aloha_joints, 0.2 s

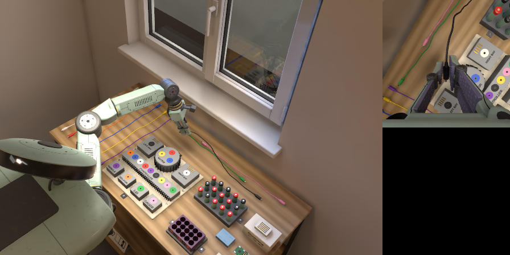R joints -62 110 92 78 58 78 42, 816 151 957, 19 -27 -95, -84 -54 -1, 12. Torso joints 618. Base. Camera -35 -651 2170, 52 47 -71, 70 -71 4
[-1.081, 1.926, 1.604, 1.353, 1.004, 1.361, 0.740, 0.10, 0.618, 0.000, 0.000, 0.000]

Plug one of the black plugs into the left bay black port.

[-1.353, 1.920, 1.537, 1.578, 0.986, 1.173, 0.535, 0.08, 0.618, 0.000, 0.000, 0.000]
